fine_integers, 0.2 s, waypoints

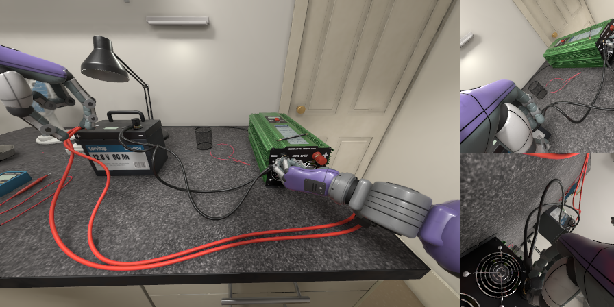R 575 -166 116, 100 2 0, -2 98 -17, 14, tips 15 32 123, 23 61 125, 5 61 125, -10 43 56. L 457 271 263, 20 0 -98, -89 42 -18, 24, tips 15 -28 124, 24 -66 125, 6 -67 126, -10 -40 66. Base. Head 0 29. Camera 201 0 350, 88 0 -48, 0 -100 0
57457,-16628,11644,-1528,15628,-1174,1429,1526,3160,12346,2333,6103,12482,498,6077,12470,-998,4325,5600,45651,27133,26302,-15950,25014,-1638,2368,1542,-2752,12440,2365,-6575,12481,626,-6664,12558,-993,-4025,6614,0,0,0,-4,4980

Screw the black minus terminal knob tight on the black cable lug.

57474,-16518,11772,-495,15641,-29,1306,1430,3104,12347,2335,6107,12482,496,6173,12467,-996,4300,5609,45650,27166,26290,-15953,25011,-1628,2359,1560,-2772,12437,2368,-6579,12479,657,-6691,12549,-997,-3987,6540,-14,-10,0,-1,4980
